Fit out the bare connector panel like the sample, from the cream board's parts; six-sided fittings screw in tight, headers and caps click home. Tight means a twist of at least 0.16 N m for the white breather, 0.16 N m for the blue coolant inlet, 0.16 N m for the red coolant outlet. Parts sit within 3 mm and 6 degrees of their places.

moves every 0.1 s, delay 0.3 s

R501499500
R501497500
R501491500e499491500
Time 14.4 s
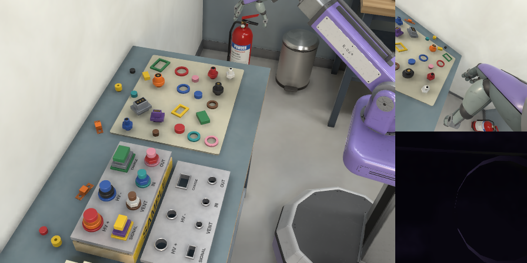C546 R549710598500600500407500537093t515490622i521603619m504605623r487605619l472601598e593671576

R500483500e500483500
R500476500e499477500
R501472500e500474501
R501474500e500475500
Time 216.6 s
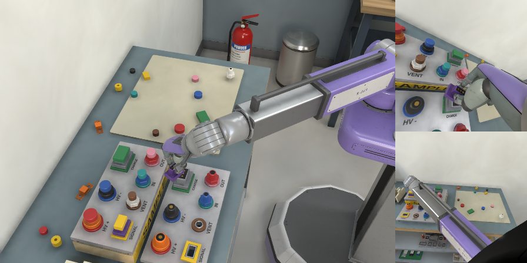C546 R486733436500600501426500567000t515536622i516562622m507532570r492529564l483530556e529684436

R515516439499481500500
R513518446499483500500
R510520459499487500500
R507521470499491500500
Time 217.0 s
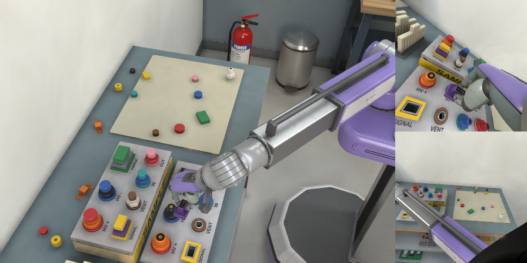C546 R493738408500600501409500542000t515536622i516562622m507532570r492529564l483530556e538688418

R504518485499495500500
R502512494t504517493i502485496
R501506500
R500502501499500500500
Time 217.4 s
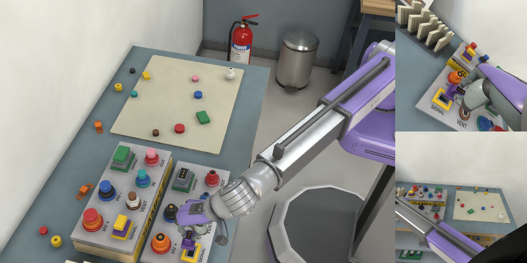C546 R497747391500600501403500526000t515536622i516562622m507532570r492529564l483530556e543696405

hold
R500499501
hold
hold
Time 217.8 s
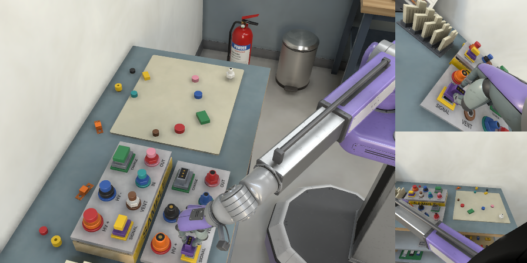C546 R497749391500600500403500525000t517537622i516562622m507532570r492529564l483530556e543698405

hold
R500499501
Rt501516493i502483495
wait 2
R501500501500499500500
R503501502501497501500
R504503502501496501500
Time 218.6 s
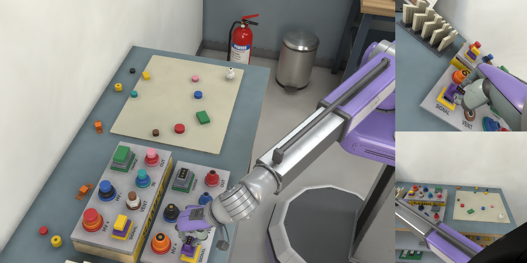C546 R497749390500600500403500525000t517537622i516562622m507532570r492529564l483530556e543698405

R504503502501497501500
R502502501500498501500
R501501501
R501501501
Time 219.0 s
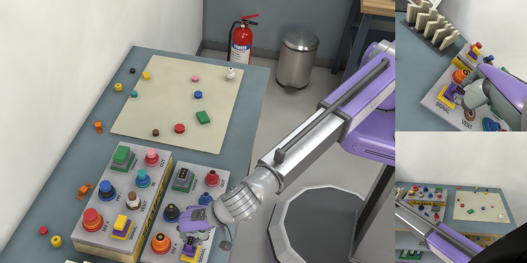C546 R498750391499600501402499522000t517537622i516562622m507532570r492529564l483530556e544699406

R501502501
R501503501
R500504501
R500504501
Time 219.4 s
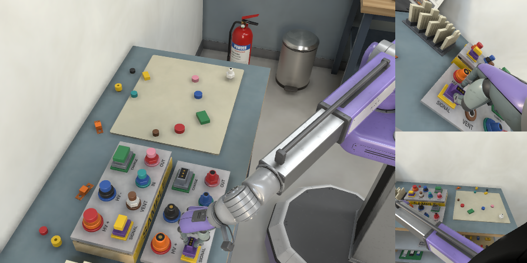C546 R499751391499600501402498520000t517537622i516562622m507532570r492529564l483530556e545701407

R500504501
R501504501t500516493i503484496
R501503501
hold
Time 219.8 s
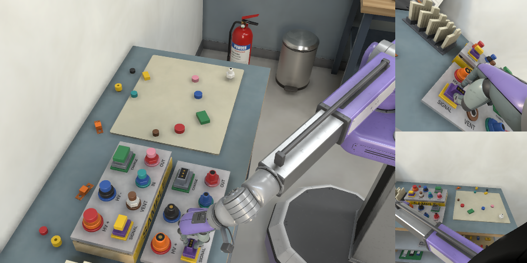C546 R498753391499600501402498520000t517537622i516562622m507532570r492529564l483530556e545702407

hold
R501504501
R501508501
R501512501
R500515501
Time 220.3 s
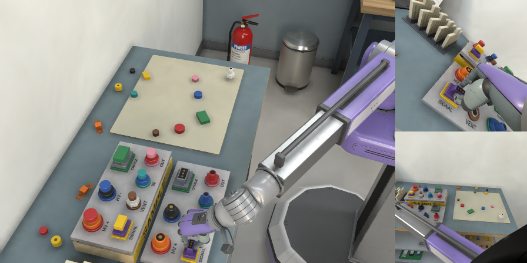C546 R498754391498600501402498520000t517537621i517562622m507532570r492529564l483530556e545703407

R500515501
R500513501t500511497i501487497l500500501
R500505501t500504499i500495499r500500499l500500501
R500496501t500499500i501500500r501500500l501500500
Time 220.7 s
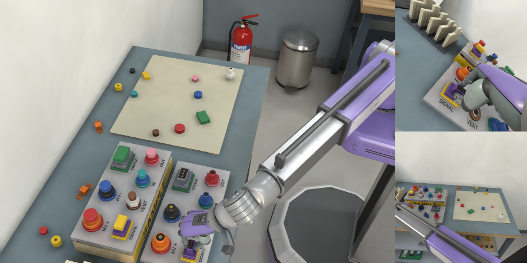C546 R499755391498600501402498520000t516537620i517563622m507532570r492529564l483530556e545705406

R500495502t500499500i501500500r500500501l501500500
Ri500501500r499500500
R501496502t501500500r499500500
R501497501t500498500i499503500
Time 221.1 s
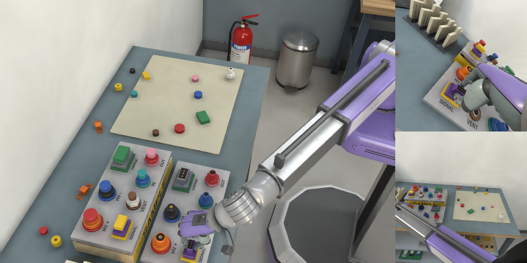C546 R498755391499600501402499520000t516536621i517564623m507532570r493529564l483530556e545704406

Rt500496500i499505501
Rt500496500i500503500m500500501l500500501
Rt499496500i499501500m500500503r500500503l500500505
Rt499497501m500502511r499501510l500499507
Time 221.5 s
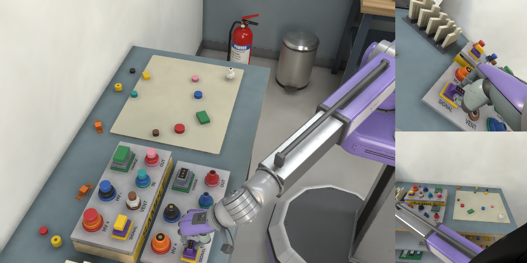C546 R499754391499600501402498520000t516535621i517565623m507532570r492529564l483530556e545703407

Rm500502508l500501509
R500495501t500498501l500501505
R500487501t500499500m499501506r500502504l500502506
R501480502m499502507r500501503l500502505
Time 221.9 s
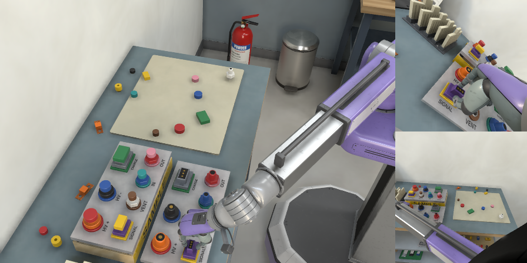C546 R499754391499600501402498520006t516530621i516568623m507532574r492529569l483530560e545703407

R501477504500501500500r500501503
R503478514500504500500t500496500i500503500
R506483530500508500500t500493500i500506500m500501501l500500502
R510487548500512500500t500491500i500508500m500501501
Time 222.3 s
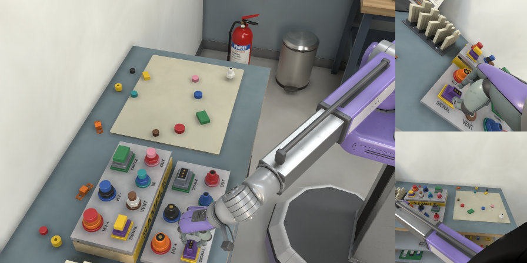C546 R499749391499600501402498520009t515528622i515568623m506535585r491531577l482532569e545697407

R512490561500516500500
R513492569500518499500
R514494571501519499500
R514496572501519500500
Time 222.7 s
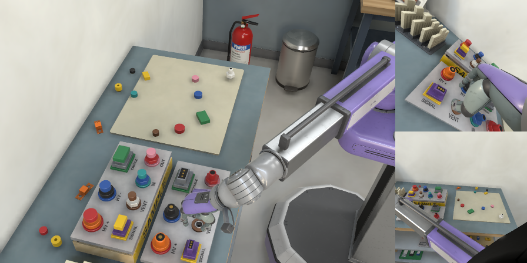C546 R501742406499600501406498533020t515520622i515575623m506536587r491531579l482532570e549693419

R514497572501519500500
R515498573500520499500
R515498572500520499500
R514499572501519500500
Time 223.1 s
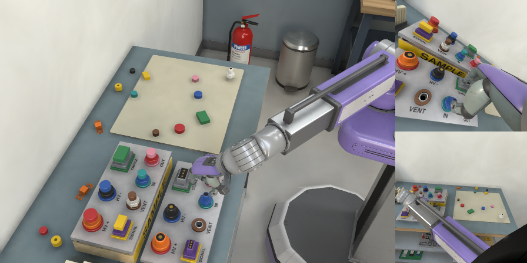C546 R506740431499600501416499554023t515518622i515576623m506537587r491531579l482532571e552691435

R514499572501519500500
R514500573501519500500
R514500573501520499500
R515501573501520499500
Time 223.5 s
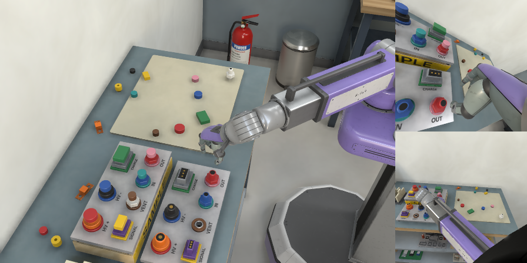C546 R512740461500600500434500575023t515518622i515576623m506537587r491531579l482532571e555691455

R515501573501519500500
R514502573501519500500
R514502572501519500500
R514502572501519500500
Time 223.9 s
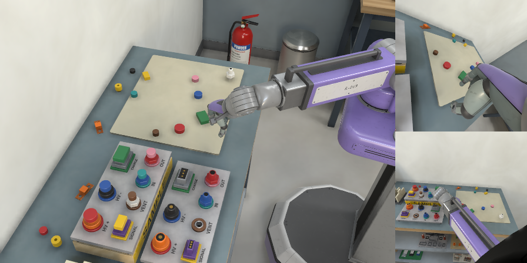C546 R517740490500600500457500590023t515518622i515576623m506537587r491531579l482532571e556691476

R514503572501519500500
R514504573501520500500
R514504573501520500500
R515505572501519500500
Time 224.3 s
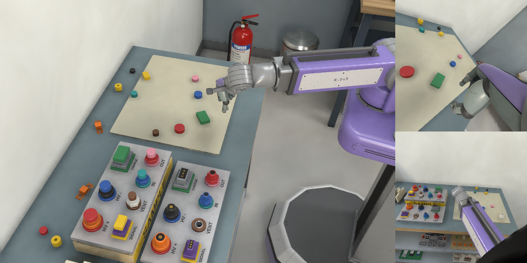C546 R524741524500600500486500599023t515518622i515576623m506537587r491531579l482532571e556692503

R515506572501519499500
R514507570501518500500
R512508564501517500500
R511509555501515500500
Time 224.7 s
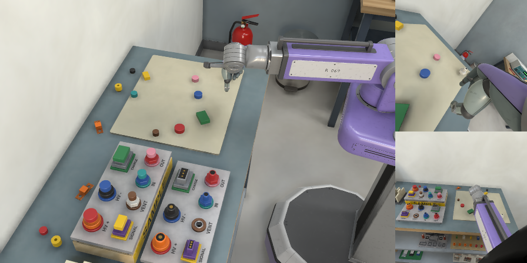C546 R529743553500600500513500599023t515518622i515576623m506537587r491531579l482532571e554694526

R509510544501512500500
R506510531501508500500
R504509519501505500500
R502506509
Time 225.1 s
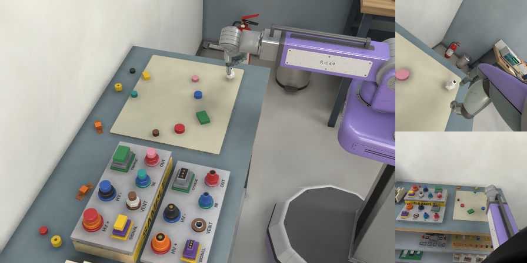C546 R533746575500600499533500594023t515518622i515576623m506537587r491531579l482532571e552696542

hold
hold
hold
hold
